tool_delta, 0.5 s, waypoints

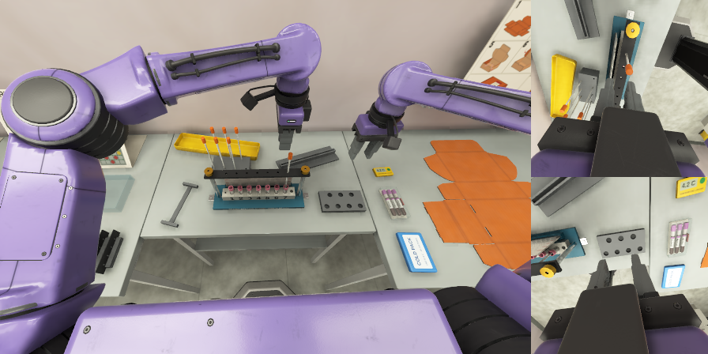R 275 427 370, 0 100 1, 100 0 5, 37. L 49 367 358, -2 100 0, 2 0 -100, 20. Base. Head -3 56. Camera 649, 0 83 56, 100 0 0

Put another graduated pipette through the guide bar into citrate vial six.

R501499500500500500500 L348421522500501500505 B500500500 E500500
